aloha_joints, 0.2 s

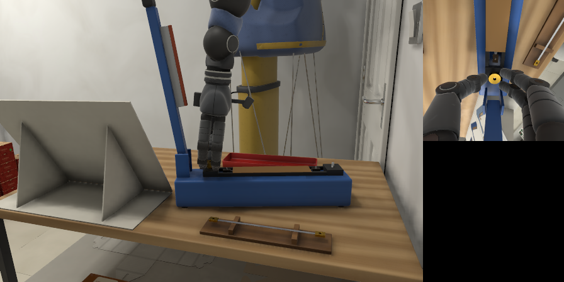R joints 31 104 -79 86 -49 9 138, 254 -1003 109, -10 -7 -99, 51 -86 1, 24, tips 0 -24 176, 15 22 178, -15 23 178. Torso joints 909. Base. Camera 694 -1597 356, -57 78 -27, 81 58 -4
[0.545, 1.818, -1.374, 1.501, -0.856, 0.162, 2.410, 0.16, 0.000, -0.024, 0.176, 0.015, 0.022, 0.178, -0.015, 0.023, 0.178, 0.909, 0.000, 0.000, 0.000]

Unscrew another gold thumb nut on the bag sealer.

[0.577, 1.799, -1.378, 1.463, -0.913, 0.196, 2.683, 0.10, 0.000, -0.019, 0.176, 0.015, 0.019, 0.178, -0.015, 0.019, 0.178, 0.909, 0.000, 0.000, 0.000]
